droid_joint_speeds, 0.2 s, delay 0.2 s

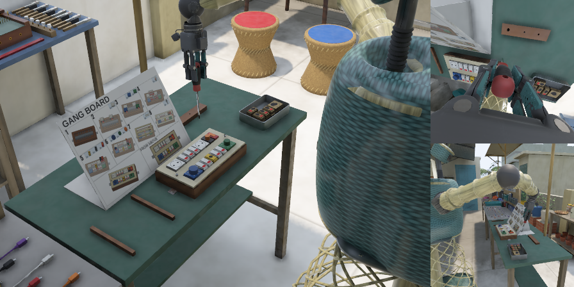R joints 120 48 55 100 -58 -74 -123, 731 -249 1024, -14 19 -97, -30 -94 -14, 30. Torso joints 642. Base. Camera -111 1146 1905, 39 -71 -59, -88 -47 -2

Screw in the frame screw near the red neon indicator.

[0.11, 0.07, 0.08, 0.42, -0.27, -0.02, -0.24, 1.00, -0.003, 0.000, 0.000, 0.00]
